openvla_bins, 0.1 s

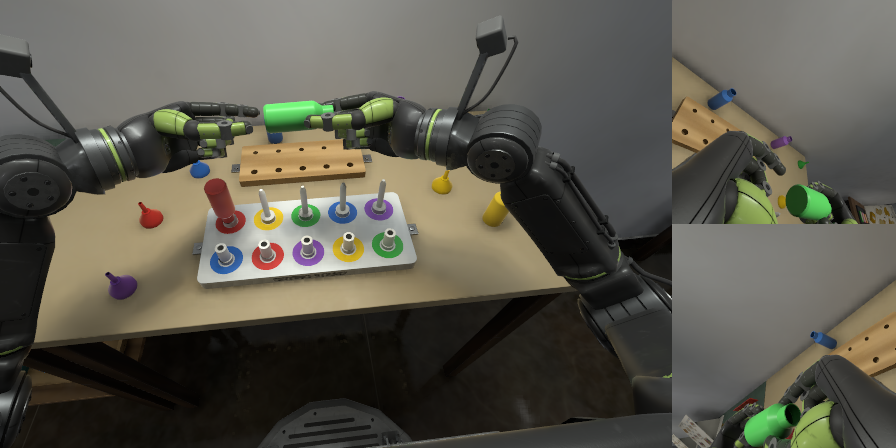R -26 -138 412, -99 8 -8, -11 -54 84, 17, tips 14 24 125, 15 68 126, 7 45 63, -10 43 56, -22 42 51. L -113 -130 402, 100 -8 6, 9 54 -84, 36, tips 15 -11 124, 15 -82 125, 6 -43 74, -10 -40 66, -21 -39 59. Base. Camera 485, 0 -60 -80

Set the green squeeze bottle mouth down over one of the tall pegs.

128 128 128 128 128 128 4 128 128 128 128 128 128 128 128 128 128 128 128 128 128 128 133 128 129 128 126 125 87 128 125 128 128 132 128 128 128 128 128 128 128 128 128 128 128 128 128
